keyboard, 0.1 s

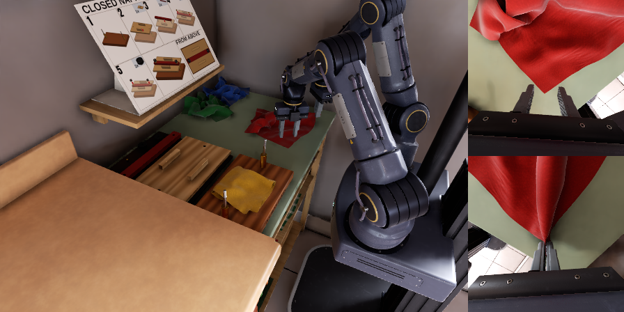R 351 638 1119, 0 100 0, -22 0 97, 2. L 208 631 958, 0 100 0, 99 0 15, 42. Base. Camera 680, 1 61 79, 100 -1 0

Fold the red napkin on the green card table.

R> z2 L> f8
